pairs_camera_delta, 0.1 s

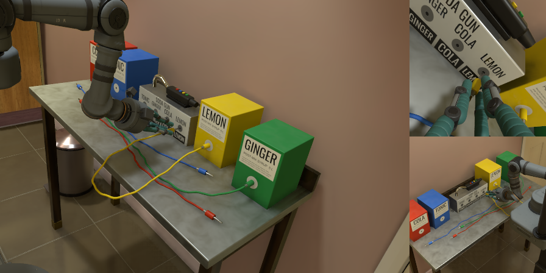R -128 -28 1147, 57 21 80, 47 -87 -11, 19. Camera 605, 15 -87 -47

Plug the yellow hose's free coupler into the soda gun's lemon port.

position x=+4 y=+0 z=+3 rotation rx=-0.1 ry=+0.0 rz=+0.0 grip=-9
